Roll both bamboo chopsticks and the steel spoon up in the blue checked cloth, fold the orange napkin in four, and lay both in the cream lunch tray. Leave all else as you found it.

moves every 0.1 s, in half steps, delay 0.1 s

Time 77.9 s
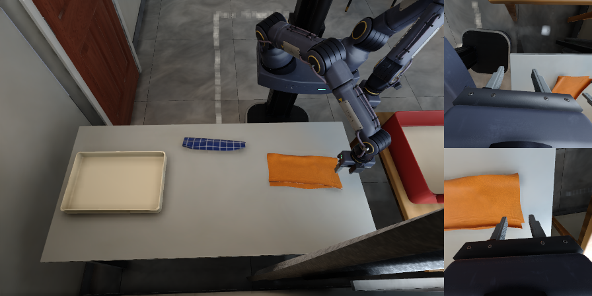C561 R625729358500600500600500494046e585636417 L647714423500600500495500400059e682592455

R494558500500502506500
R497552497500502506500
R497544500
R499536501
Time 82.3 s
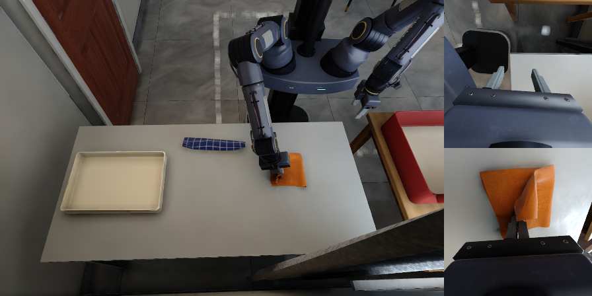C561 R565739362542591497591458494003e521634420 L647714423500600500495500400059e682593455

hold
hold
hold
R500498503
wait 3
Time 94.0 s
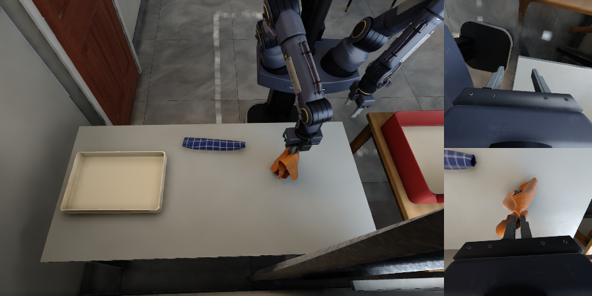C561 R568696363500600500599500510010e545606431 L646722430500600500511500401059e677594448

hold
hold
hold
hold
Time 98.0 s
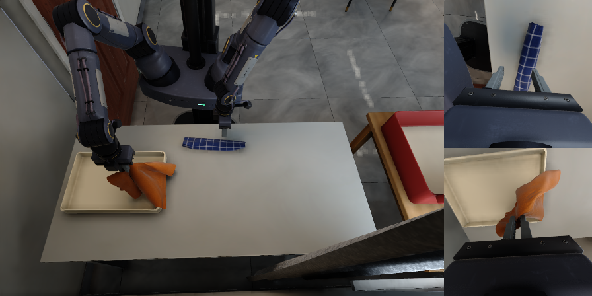C561 R421696345500600500600500501010e405606415 L506722404500600500502500400059e538594418

hold
hold
hold
hold
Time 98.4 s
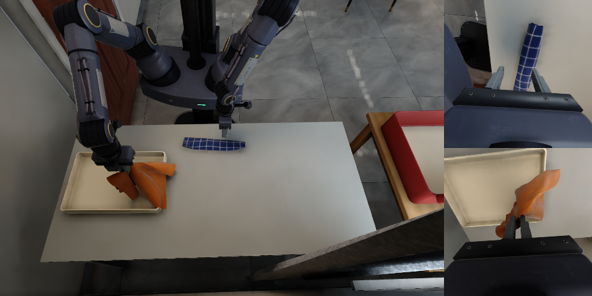C561 R421696344500600500600500501010e405606415 L506722404500600500502500400059e538594418

hold
hold
hold
hold
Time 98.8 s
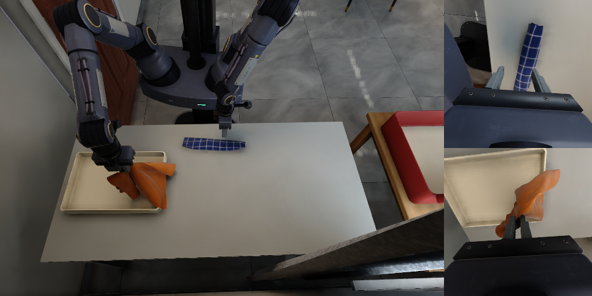C561 R421696344500600500600500501010e405606415 L506722404500600500502500400059e538594418

hold
hold
hold
L504498501
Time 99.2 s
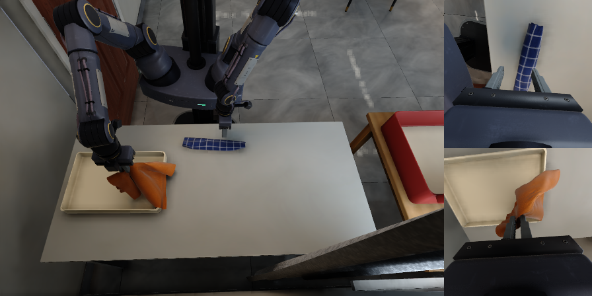C561 R421696344500600500600500501010e405606415 L506722404500600500502500400059e538594418

R493500502 L521498500
R489500501 L544500496
L568500494
L580500492
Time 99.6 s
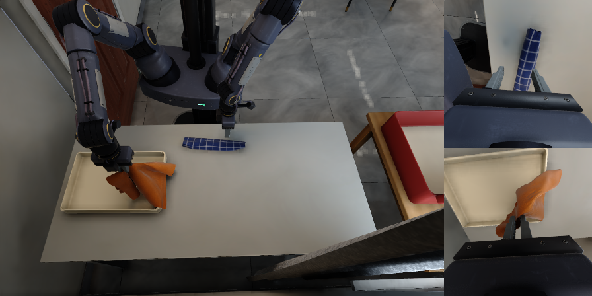C561 R420697344500600500600500501010e405606415 L510722403500600500502500400059e541594420

R500498503 L572498492
L554498494
L528498496
hold
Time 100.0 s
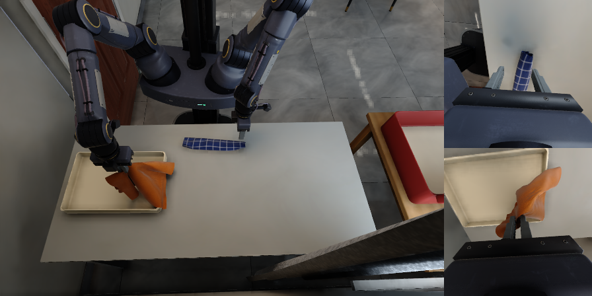C561 R420697344500600500600500501010e405606415 L525722401499600500502500400059e549593426

hold
hold
hold
hold
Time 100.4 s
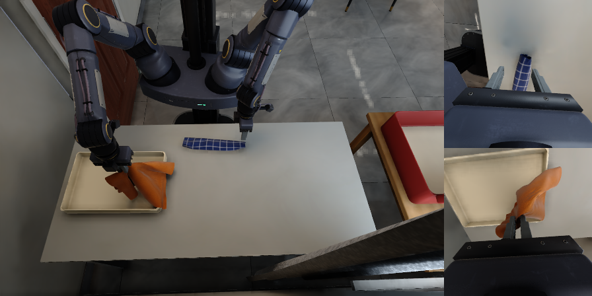C561 R419697344500600500600500501010e405606415 L526722401500600500502500400059e549593427

L500498503
hold
hold
hold
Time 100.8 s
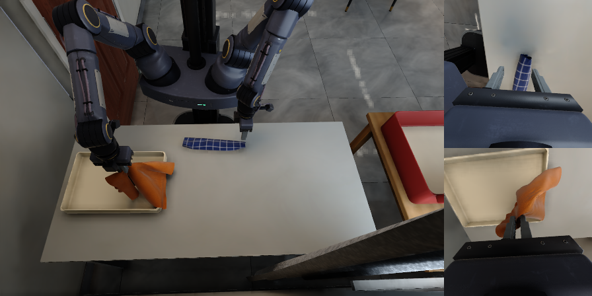C561 R419697344500600500600500501010e405606415 L526722401500600500502500400059e549593427

hold
R497522500501498496500
R493546496500498492500
R483568492499498489500
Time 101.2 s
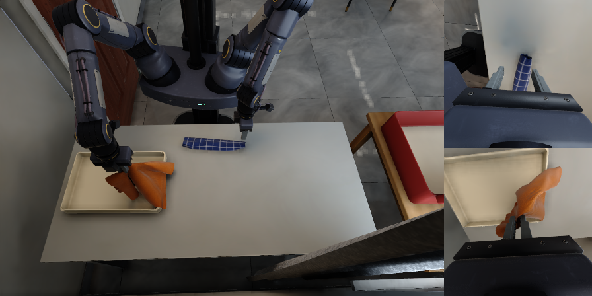C561 R419698344501600500600499502010e404607414 L526722401500600500502500400059e549593427

R471574493499496486500
R456570495501496484500
R443556497499498483500
R435548498499500483500
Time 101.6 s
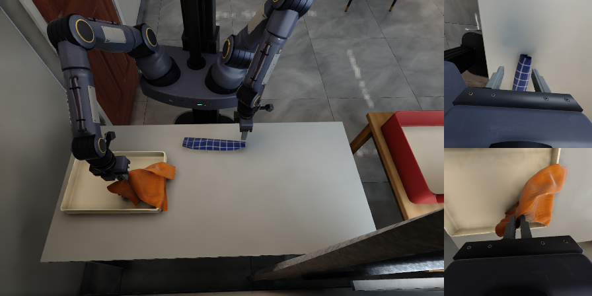C561 R414713343510599501599490504010e398614409 L526722401500600500502500400059e549593427

R433544499501502484500
R433546499501502484500
R438546498501500484500
R445544499501500487500
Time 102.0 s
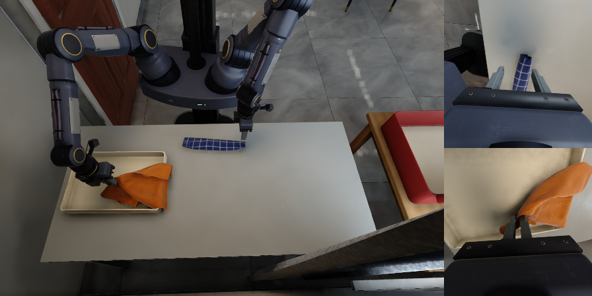C561 R400723342522598501598478504010e386623408 L526722401500600500502500400059e549593427

R453542498501500490500
R457544499500500492500
R460546499500500492500
R467540500500500492500
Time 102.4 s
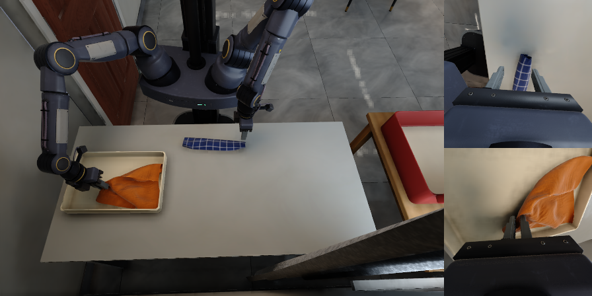C561 R390732342530595501595470504010e378634407 L526722401500600500502500400059e549593427

R473532500500500494510
R483518501500500497500
hold
hold
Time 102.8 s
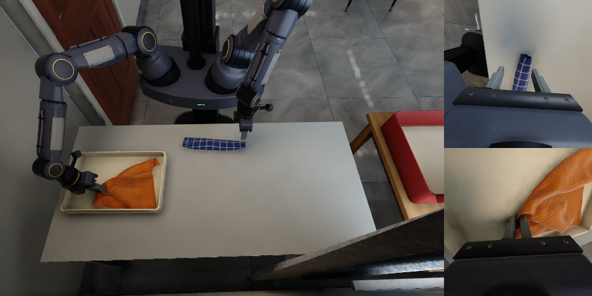C561 R384739341534594502594466504010e374642406 L526722401500600500502500400059e549593427

hold
hold
hold
hold
R476484500499500507500 L500510500
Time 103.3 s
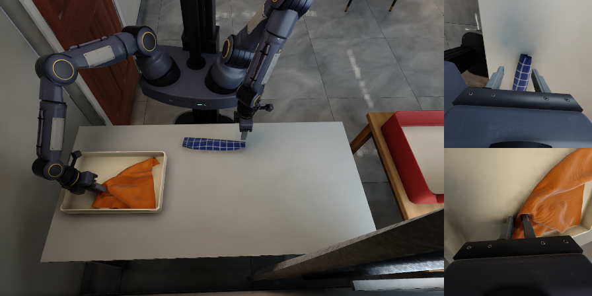C561 R384739341534594501594466504020e374642406 L526722401500600500502500400059e549593427

R455464500498500517500 L499518499500498500500
R462430501499500528500 L499514499
R490408508497496533540
R531418525496480529500
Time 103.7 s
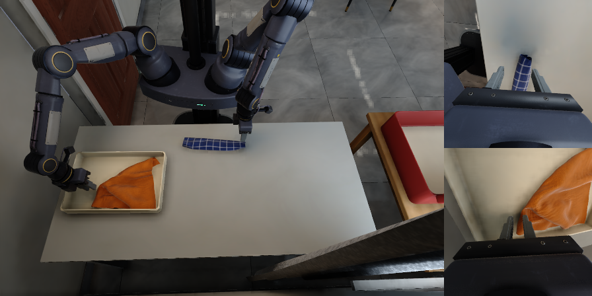C561 R377730341521598501598479504020e376635407 L525725400500600500503500400059e549595423

R565448548497464521500
R585480563499454513500
R591496566500450506500
R594504569500448503500
